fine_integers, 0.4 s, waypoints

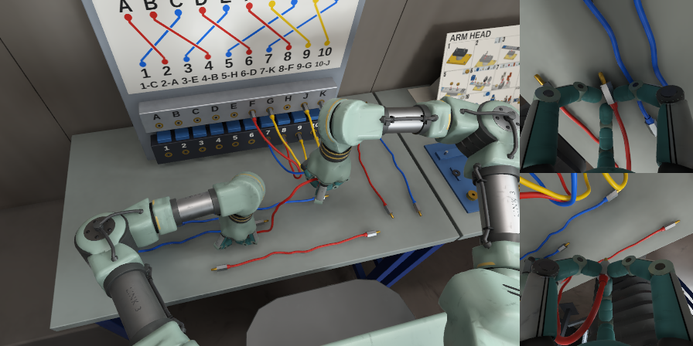R 437 -89 1029, 0 0 -100, -87 -49 0, 9, tips 0 -15 131, 10 5 131, -11 5 131. L 430 130 861, 0 14 -99, 100 0 0, 16, tips 0 19 133, 13 -8 133, -12 -7 131. Base. Camera 74 168 1698, 55 -16 -82, -23 -97 3
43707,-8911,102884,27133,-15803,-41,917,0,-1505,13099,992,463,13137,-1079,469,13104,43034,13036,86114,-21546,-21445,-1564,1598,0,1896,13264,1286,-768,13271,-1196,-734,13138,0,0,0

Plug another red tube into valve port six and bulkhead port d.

43798,-9008,103161,27177,-15843,-54,0,0,-832,12678,84,-171,12425,-274,-219,12503,43051,14091,87281,-21569,-21482,-1640,4409,0,3166,13341,2450,-1394,13248,-2686,-1569,13243,-6,16,-1
